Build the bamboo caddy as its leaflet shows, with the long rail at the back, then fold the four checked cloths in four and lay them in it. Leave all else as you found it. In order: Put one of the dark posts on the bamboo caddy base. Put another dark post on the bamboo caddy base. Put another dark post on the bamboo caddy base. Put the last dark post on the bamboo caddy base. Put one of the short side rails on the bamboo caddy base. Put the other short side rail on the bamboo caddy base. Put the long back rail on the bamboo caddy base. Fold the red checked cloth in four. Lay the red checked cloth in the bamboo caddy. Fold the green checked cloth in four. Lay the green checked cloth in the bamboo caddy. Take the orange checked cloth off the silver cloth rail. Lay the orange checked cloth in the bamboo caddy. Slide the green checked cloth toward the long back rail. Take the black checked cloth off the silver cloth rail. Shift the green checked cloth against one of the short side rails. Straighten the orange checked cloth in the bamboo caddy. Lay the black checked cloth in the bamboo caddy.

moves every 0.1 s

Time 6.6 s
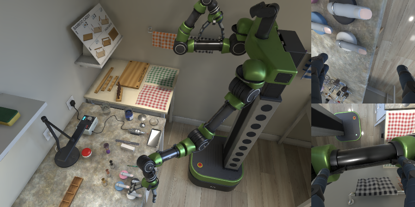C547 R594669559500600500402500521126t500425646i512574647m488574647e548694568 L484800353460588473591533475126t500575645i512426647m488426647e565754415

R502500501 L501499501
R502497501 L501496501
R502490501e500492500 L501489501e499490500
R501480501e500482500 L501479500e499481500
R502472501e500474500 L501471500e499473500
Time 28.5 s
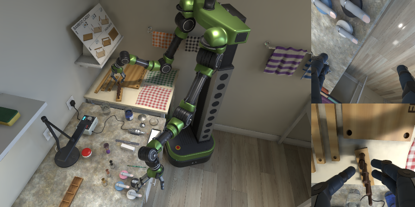C547 R429778573500600500599500488029t500477645i512523646m488523646e523756595 L495788360475588459593533514126t500575645i512426647m488426647e544741449

R499536502
R501530501t500498500
R501523501t500499500
R501514501
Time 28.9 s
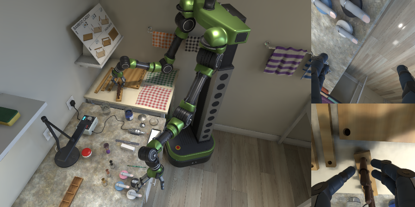C547 R429788573500600500599500488030t500476645i512523647m488523647e525757596 L495788360475588459593533514126t500575645i512426647m488426647e544741449

R501507501500500500500
hold
Rt500503501i500495500m500495500
Rt500504501
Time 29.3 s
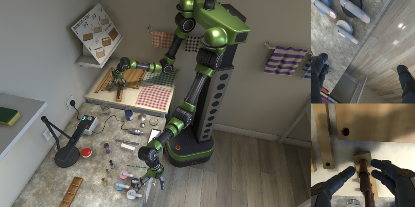C547 R429790573500600500599500488028t500477645i512522647m488522647e526757596 L495788360475588459593533514126t500575645i512426647m488426647e544741449

Rt500505500i500494500m500494500
Rt500506500i500494500m500494500
Rt500506500i500494500m500494500
Rt500506500i500494500m500494500
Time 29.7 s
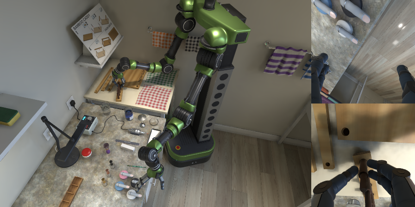C547 R429790573500600500599500488014t500484646i512515647m488515647e526757596 L495788360475588459593533514126t500575645i512426647m488426647e544741449

Rt500506500i500494500m500494500
Rt500506500i500494500m500494500
Rt500501499i500497499m500499499
Rt500512494i500491496m500490495
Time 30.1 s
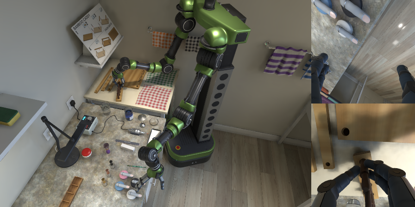C547 R429790573500600500599500488007t500487647i512510648m488512648e526757596 L495788360475588459593533514126t500575645i512426647m488426647e544741449

Rt500522488i500484492m500482491
Rt500529483i500479489m500476488
Rt500527484m500476488
Rt500525485
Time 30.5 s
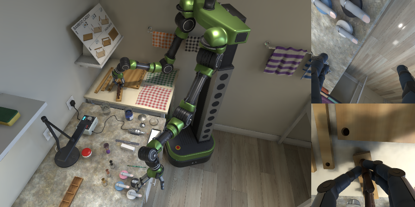C547 R429790573500600500599500488002t500491644i512508646m488511647e526757596 L495788360475588459593533514126t500575645i512426647m488426647e544741449

hold
Rm500475487
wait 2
R501492501
R503484501
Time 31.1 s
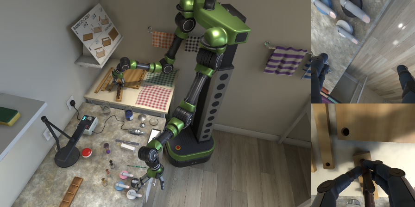C547 R429790573500600500599500488002t500491644i512508646m488511647e526757596 L495788360475588459593533514126t500575645i512426647m488426647e544741449

R506474501
R512469502500501499500
R522473506500503498500
R531482509499506497500
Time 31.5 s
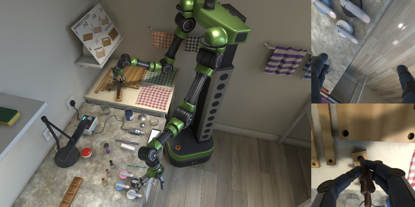C547 R432781573501600500599499487002t500491644i512508646m488511647e526757595 L495788360475588459593533514126t500575645i512426647m488426647e544741449

R539492512499507496500
R542497512499508495500t500524487
R543499513499508495500
R543500513499509495500
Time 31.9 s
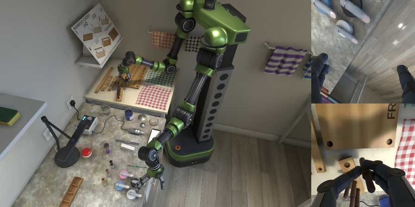C547 R444779577505600499598495479002t500491644i512508646m488511647e533760598 L495788360475588459593533514126t500575645i512426647m488426647e544741449

R543500513499509495500
R543501513499508495500
R540502512499508495500
R535504511499507496500
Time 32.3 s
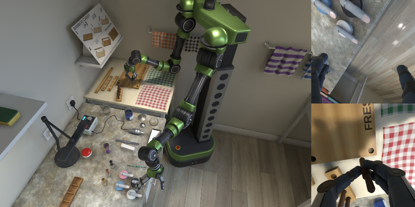C547 R457780580510599497595490471002t500491644i512508646m488511647e542762600 L495788360475588459593533514126t500575645i512426647m488426647e544741449

R525508508499505497500
R516511505
R508510503
hold
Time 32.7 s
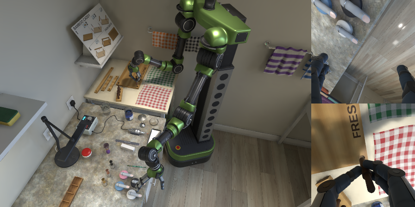C547 R463783582512599496593487467002t500491644i512508646m488511647e547763602 L495788360475588459593533514126t500575645i512426647m488426647e544741449

hold
R501501501
hold
Rt500523487i500480489m500474486
hold
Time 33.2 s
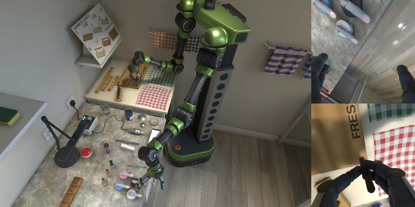C547 R464783582512599496593487467002t500491644i512508646m488511647e548763602 L495788360475588459593533514126t500575645i512426647m488426647e544741449

R500502501
R500503501
R500505501
R501506501
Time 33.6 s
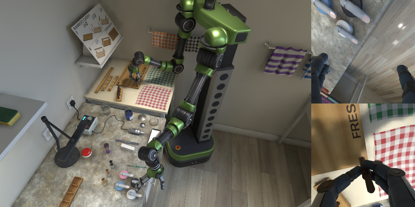C547 R463784582512599496593487467002t500491644i512508646m488511647e548763602 L495788360475588459593533514126t500575645i512426647m488426647e544741449

R501506501
R501505501
R500504501
R500504501
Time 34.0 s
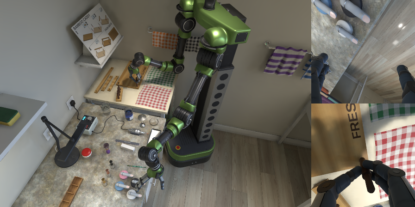C547 R463786582512599496593487467002t500491644i512508646m488511647e549763603 L495788360475588459593533514126t500575645i512426647m488426647e544741449

R500504501
R501505501
R501505502
R501505502
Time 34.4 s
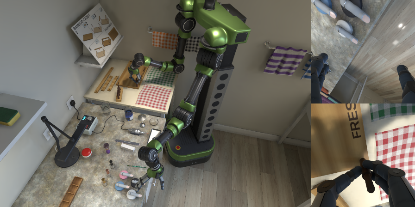C547 R463788582512599496593487467002t500491644i512507646m488511647e549763603 L495788360475588459593533514126t500575645i512426647m488426647e544741449

R501504501
R501504501
R501504501
R501504501
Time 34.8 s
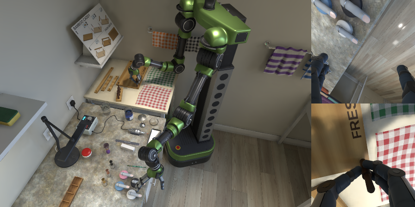C547 R463789582512599496593487467002t500491644i512507646m488511647e550763603 L495788360475588459593533514126t500575645i512426647m488426647e544741449

hold
hold
Rt500523488i500481490m500473485
hold
hold
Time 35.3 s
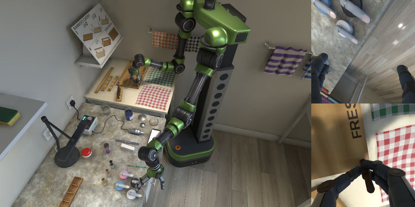C547 R463790582512599496593487467002t500490644i512507646m488511646e550763603 L495788360475588459593533514126t500575645i512426647m488426647e544741449

R500502501
R500505501
R500507501
R501508501
R501509501
